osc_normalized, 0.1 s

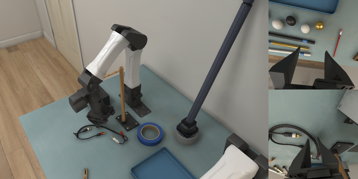R 279 -274 13, -12 27 -95, -91 -41 0, 26. L 398 291 112, 5 -3 -100, 4 100 -2, 75. Camera 559 381 831, -44 -61 -66, -81 59 0

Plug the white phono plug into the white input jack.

[0.002, 0.000, 0.000, -0.001, -0.005, 0.003, 0.61, 0.000, 0.000, 0.000, 0.000, 0.000, 0.000, -1.00]
